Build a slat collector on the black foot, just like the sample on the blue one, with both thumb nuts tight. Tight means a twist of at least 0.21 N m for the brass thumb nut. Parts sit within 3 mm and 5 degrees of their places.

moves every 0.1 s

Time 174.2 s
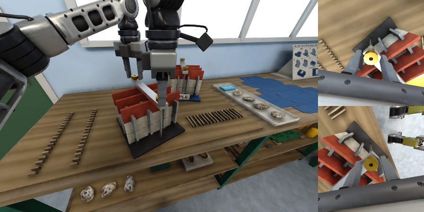C536 R503539315500600500502500400044e554473265 L476540357500600500593500464044e429508308 E510536

R500500500500479500500 L500500500500478500500
R500500500500459500500 L500500500500459500500
R500500500500449500500 L500500500500450500500e499496498
R500500500500448500500 L500500500500448500500
R500500500500448500500 L500500500500448500500
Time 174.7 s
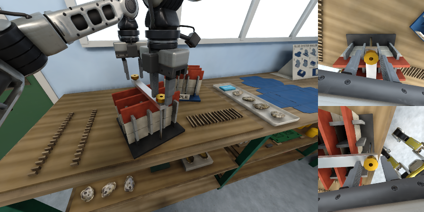C536 R503539315500600500573500432044e560477271 L476540357500600500591500541044e428507308 E510536

R500500501500448500500 L500500500500448500500e500496498
R500500501500448500500 L500500500500448500500
R500500500500448500500 L500499500500447500500
R500500499500448500500 L500500500500447500500e500495498
R500500500500448500500 L500501500500448500500
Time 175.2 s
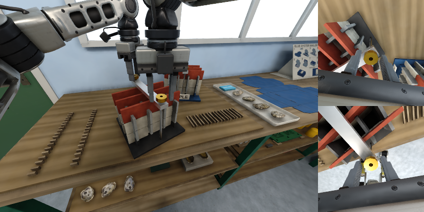C536 R503539315500600500597500523044e564484277 L476540357500600500516500599044e428505307 E510536

R500500500500448500500e505510508 L500500499500448500500
R500501500500448501500 L500500500500448500500
R500500500500448501500 L500500500500448500500e501495498
R500500500500448500500 L500500500500448500500
R500500500501448500500 L500500500500448500500
